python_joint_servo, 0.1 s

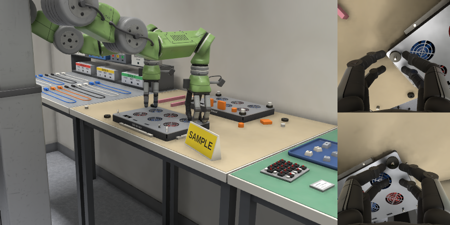R joints -2 -32 83 39 37 -113 155, 443 -186 40, -4 0 -100, -43 -90 2, 25, tips 18 -23 145, 18 18 145, -18 19 145, -18 -18 145. L joints -18 -19 65 52 137 120 -153, 460 81 45, 1 3 -100, -64 -76 -3, 32, tips 18 24 147, 18 -24 147, -18 -25 147, -18 25 147. Torso joints 758. Base. Camera -424 -1016 382, 64 72 -26, 75 -66 1
right.servo_j([-0.031, -0.551, 1.455, 0.676, 0.650, -1.975, 2.699])
right.gripper.move(0.025)
right.move_thumb(0.018, -0.023, 0.145)
right.move_index(0.018, 0.018, 0.145)
right.move_middle(-0.018, 0.019, 0.145)
right.move_ring(-0.018, -0.018, 0.145)
left.servo_j([-0.318, -0.332, 1.126, 0.905, 2.392, 2.103, -2.674])
left.gripper.move(0.032)
left.move_thumb(0.018, 0.024, 0.147)
left.move_index(0.018, -0.024, 0.147)
left.move_middle(-0.018, -0.025, 0.147)
left.move_ring(-0.018, 0.025, 0.147)
torso.move(0.758)
base.move(0.000, 0.000, 0.000)

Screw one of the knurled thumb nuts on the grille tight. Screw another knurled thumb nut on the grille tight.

right.servo_j([-0.030, -0.539, 1.464, 0.664, 0.654, -1.994, 2.705])
right.gripper.move(0.000)
right.move_thumb(0.018, -0.016, 0.143)
right.move_index(0.018, 0.012, 0.142)
right.move_middle(-0.018, 0.011, 0.142)
right.move_ring(-0.018, -0.011, 0.142)
left.servo_j([-0.319, -0.342, 1.145, 0.905, 2.378, 2.126, -2.688])
left.gripper.move(0.031)
left.move_middle(-0.018, -0.024, 0.147)
left.move_ring(-0.018, 0.025, 0.146)
